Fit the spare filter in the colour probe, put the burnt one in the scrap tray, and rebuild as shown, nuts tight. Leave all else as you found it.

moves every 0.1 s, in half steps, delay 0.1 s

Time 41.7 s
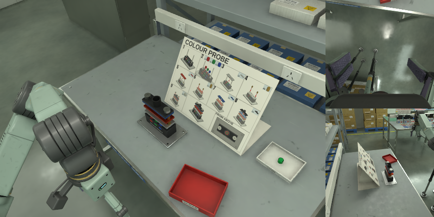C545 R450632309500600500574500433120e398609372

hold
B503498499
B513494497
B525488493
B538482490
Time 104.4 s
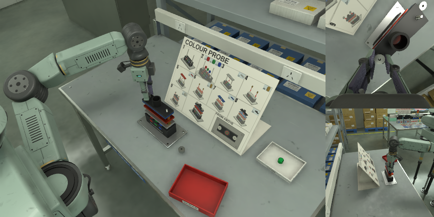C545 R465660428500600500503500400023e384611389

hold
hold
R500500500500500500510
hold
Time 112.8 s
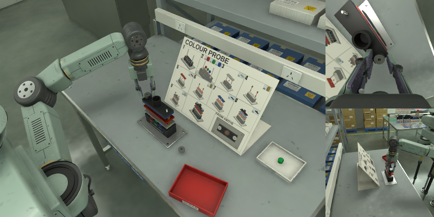C545 R465660428500600500400500501033e384622394

R500500500500624500500e500492497
R500500500500626500500e500498500
R500498500500626500500e500492497
R500500500500626500500e499498499
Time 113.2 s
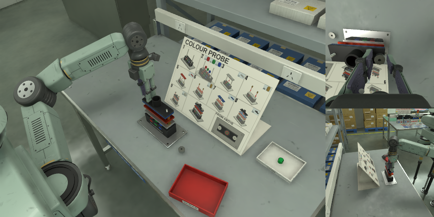C545 R465660428500600500447500585033e384621394

R500500500500626500500
R500500500500626500500e500502500
R500500500500624500500e500502500
R500500500500624500500e497496497
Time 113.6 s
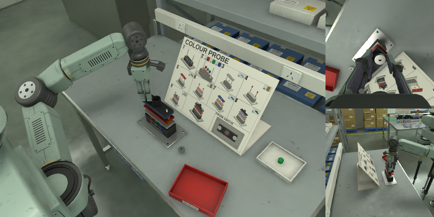C545 R465660428500600500534500594033e384621394

R500500500500624500500e500498500
R500500500500624500500e500500500
R500500500500624500500e499498499
R500500500500624500500
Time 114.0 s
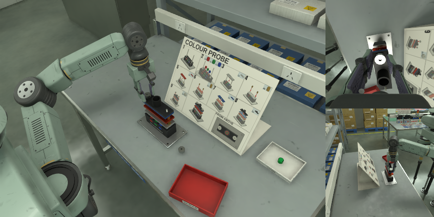C545 R465660428500600500595500532033e384621394

R500500500500624500500e500492497
R500500500500624500500
R500498500500624500500
R500500500500618500481e507528513
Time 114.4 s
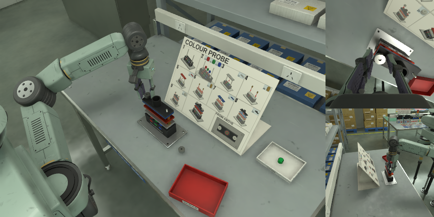C545 R465660428500600500585500447033e384623395

R501502501500576500500
R500500500500528500500
hold
hold
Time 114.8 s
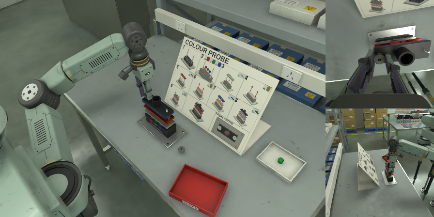C545 R465660428500600500553499415024e385625395

hold
hold
hold
R499500501501492501500
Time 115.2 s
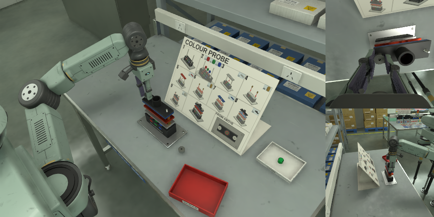C545 R465660428501600500553499415023e385625395

R499500501501450501500
R499500501500404500500
R499500501500380500500
R497500500499374501500e497458483
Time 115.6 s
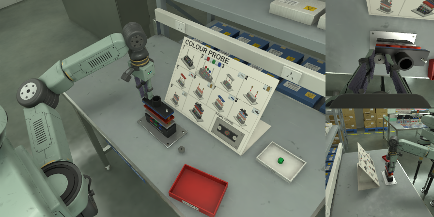C545 R465660428501600500584499446023e384622394

R497500500499372501500
R497500500500372500500
R497500500500372500500
R497500500499372501500e500482492
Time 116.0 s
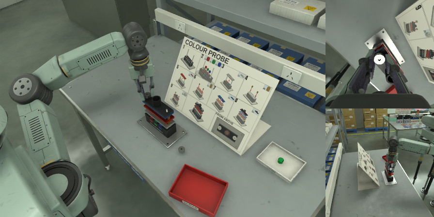C545 R465660428501600500595499531023e384613390

R497500500499372501500
R497500500499374501500e500500500
R497500497499374501500e499502501
R497500497499372501500e499510504
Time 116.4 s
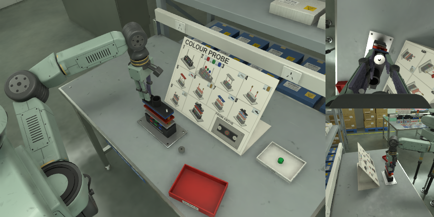C545 R465660428500600500535500594023e384612390

R497500497499374501500e500500500
R499500499499374501500e503504503
R499500499499372501500e500496497
R499500499499372499500e499504501
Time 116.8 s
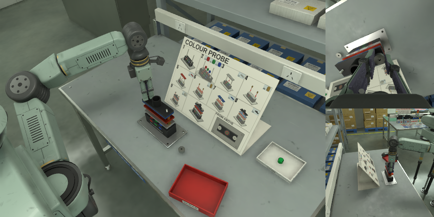C545 R465660428500600500448500585023e384613390

R499500499500376500500e499496499
R499500499500376500500e499504501
R499500499499376499500e497498497
R499500499499376499500e501504501
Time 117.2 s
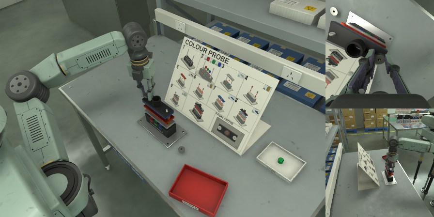C545 R465660428500600500401500512023e384612390

R500500500500376500500e501496499
R500500500500374500500e501502501
R501500499500374500500e501494499
R500500500500378500500e500504503
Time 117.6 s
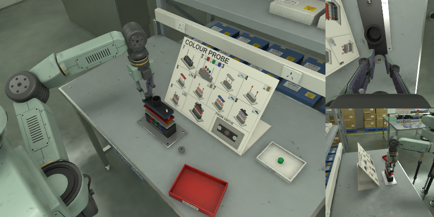C545 R465660428500600500428500431023e384612390

R500500500500374500500
R500500500500382500500e501502501
R500496500500426500500
R499496501500470500500e500512506
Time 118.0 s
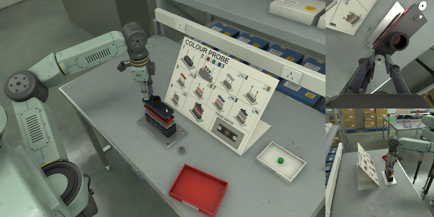C545 R465660428500600500503500400023e384612390

R500496500500494500500
R500498500
hold
hold
R500476500500510500500
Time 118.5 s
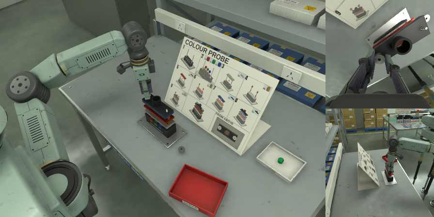C545 R465659428500600500509500400023e384613390

R499452499500526500500
R497438494500560500500
R494440486500592500500
R488458472500606500500
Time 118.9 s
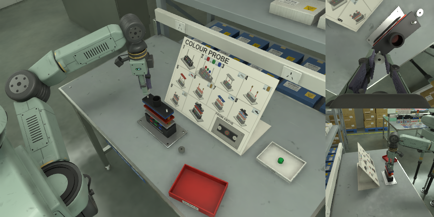C545 R465649427500600500479500402023e385611390

R483478458500610500500
R478504451499610501500e472526497
R478524451499614501500e466528495
R481538454499614501500e463516486
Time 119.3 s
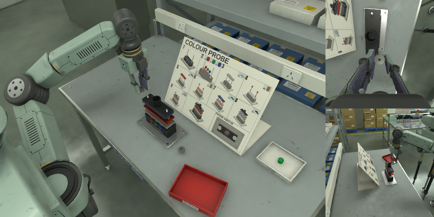C545 R461646418500600500416500445023e380616389

R484546459500612500500e467516488
R486550463500612500500e467518488
R487552468499612499500e470518488
R487554470499612501500e474522492
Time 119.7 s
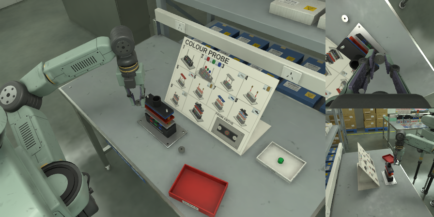C545 R458656410500600501403500524023e373620387

R488554475500610500500e477520492
R490556476500610500500e479530496
R490558479500612500500e479524493
R493560482500612500500e484532499
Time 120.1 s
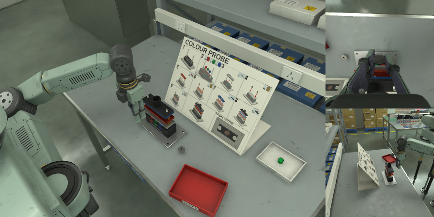C545 R455668405500600500449500586023e368625385

R494560486500610500500e489550506
R496562487500610500500e494566511
R496562490499610501500e492538503
R499562493499612501500e492526500
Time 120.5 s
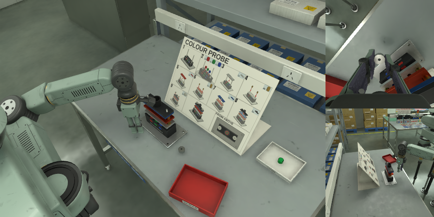C545 R454681402500600500526500597023e366635386

R499560496500602500500e492534500
R499554499500566500500
R499544499500526500500
R500524500
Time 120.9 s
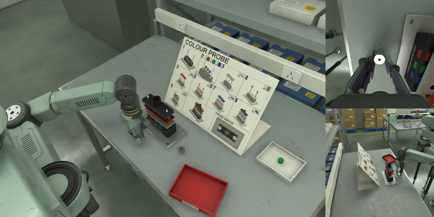C545 R454693401500600500575500566023e365641387

R500510500500500500515
hold
R500500500
hold
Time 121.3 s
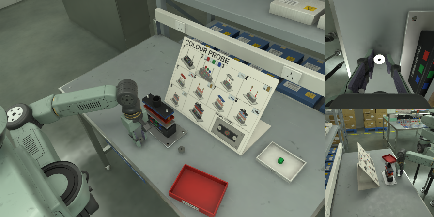C545 R454695401500600500575500566034e365642387

hold
hold
R500472500
R500440500500500500518
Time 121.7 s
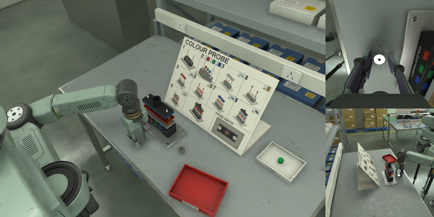C545 R454693401500600500575500566038e365641387

R500410500
R500398500e504430490
R500392500500500500500e504412482
R503392503e508420483
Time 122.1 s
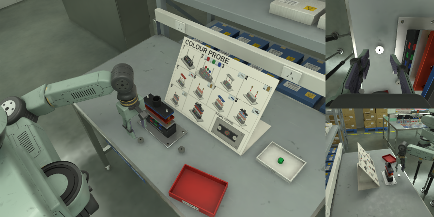C545 R454673401500600500575500566056e366627385

R514396511
R530406524
R548418539
R563436550
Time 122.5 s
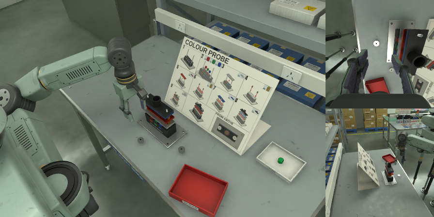C545 R459653405500600500575500566056e374616386

R571466556
R567502552
R551540542
R531568528
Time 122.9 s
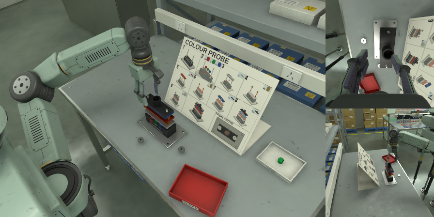C545 R471650415500600499575501566056e386613392

R516570515
R506552503
R501528499
R500512500
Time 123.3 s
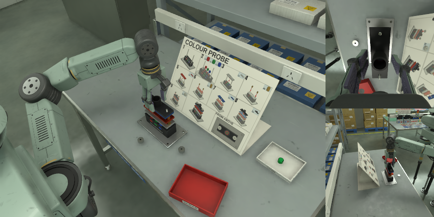C545 R474662417500600500575500566056e389619395

hold
hold
R500500500500500500483
hold
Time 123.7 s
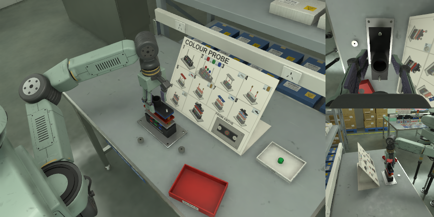C545 R474663417500600500575500566055e389620395

hold
hold
hold
hold
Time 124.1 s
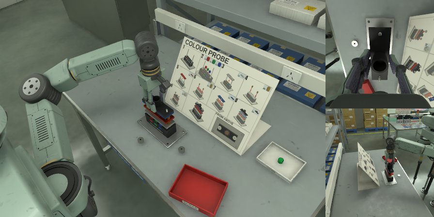C545 R474663417500600500575500566044e389620395

R500500500500500500494
hold
hold
hold
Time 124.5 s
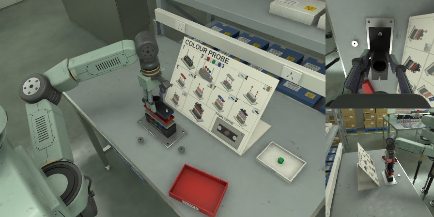C545 R474663417500600500575500566043e389620395

hold
R500474500
R496448501
R483434506
R465444513
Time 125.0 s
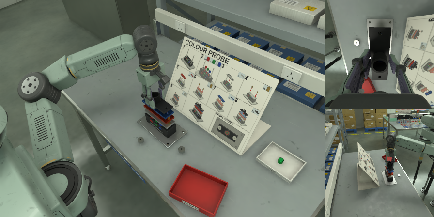C545 R473654418500600500575500566043e389616394

R435472526
R411502536
R399528541e425526471
R400542539e429530470
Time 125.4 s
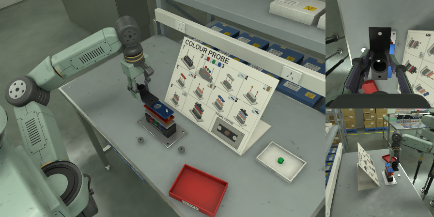C545 R459652423500600500575500566043e382617391

R406552536e433518462
R410560535e439512460
R414566533e447518465
R418570532
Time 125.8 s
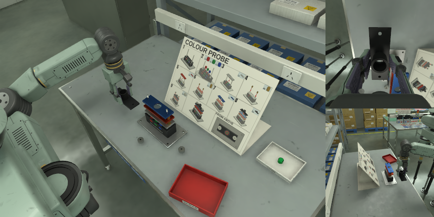C545 R438666432500600500575500566043e365622382

R424578532
R431586528
R446592520
R463588514
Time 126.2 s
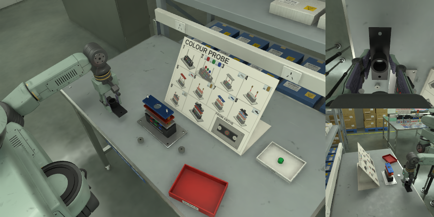C545 R423683437500600500575500566043e357633378

R480572509
R492552503
R499526499
R499512499500500500512
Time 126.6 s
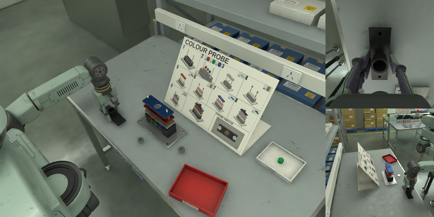C545 R421695438500600500575500566043e355639377

R500502500
hold
hold
hold
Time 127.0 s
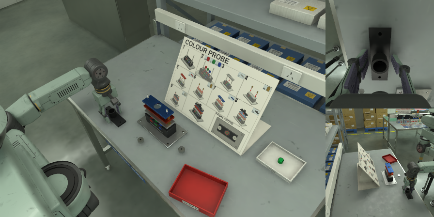C545 R421696438500600500575500566056e355639377

hold
R501472501
R503440500
R513414496
R524406490
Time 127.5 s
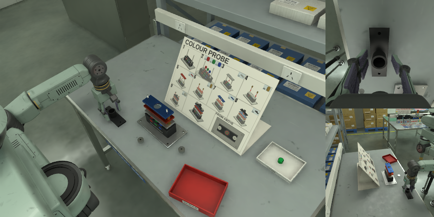C545 R421687438500600500575500566056e356633377

R541408484
R555412478
R568422474
R575432470
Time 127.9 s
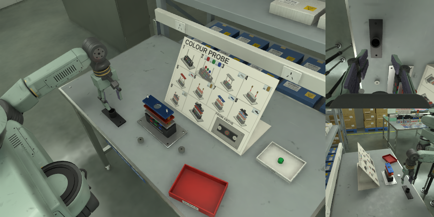C545 R430669435500600500575500566056e362623380

R582444468
R587452465
R593462465
R594472464
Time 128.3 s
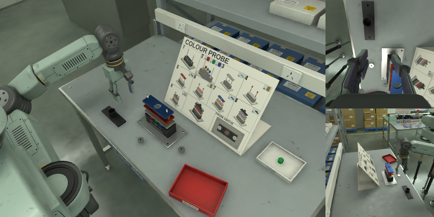C545 R448657428499600500575500566056e373616385

R596486462
R596500462
R582524468
R563542475
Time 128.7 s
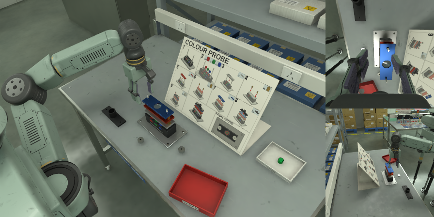C545 R468655420499600500575500566056e386613391

R538550484
R514542494
R503526500
R500510500
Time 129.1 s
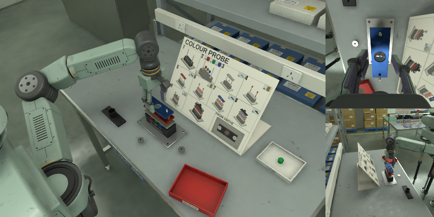C545 R474664417500600500575501566056e388616394

hold
hold
hold
R500500500500500500483
hold
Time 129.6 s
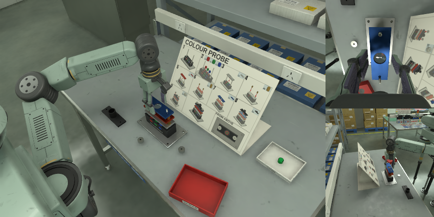C545 R474665417500600500575500566056e388616394

hold
hold
hold
hold
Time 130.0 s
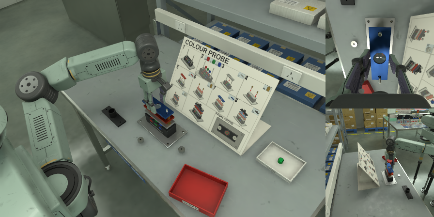C545 R474665417500600500575500566044e388616394

hold
R500502500500500500494
hold
hold
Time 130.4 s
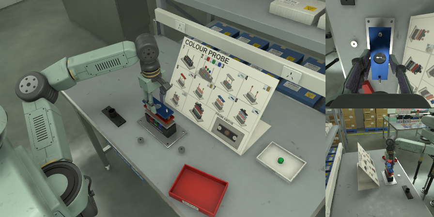C545 R474665417500600500575500566043e388616394

hold
hold
R500474500
R500448500
R499434501
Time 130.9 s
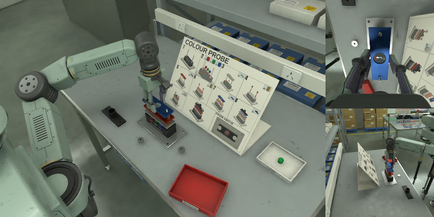C545 R474660417500600500575500566043e389614393

R496436507
R485450533e504476490
R471464561
R460484584
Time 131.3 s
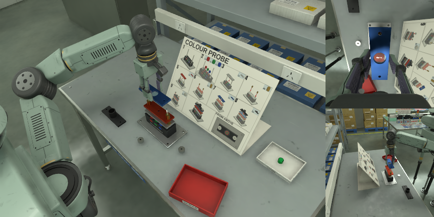C545 R471649423500600500575500566043e390610391

R454498598
R454516598
R454530595
R456548591
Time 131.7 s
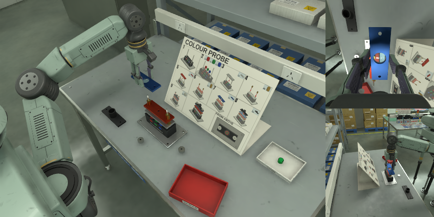C545 R462651443500600499575501566043e391614394

R460562584
R465578572
R472592560
R481600543
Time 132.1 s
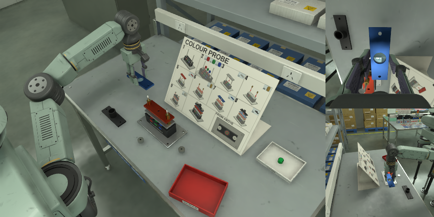C545 R455667458500600499575501566043e391623397

R486604531
R492604517
R497596509
R499576501
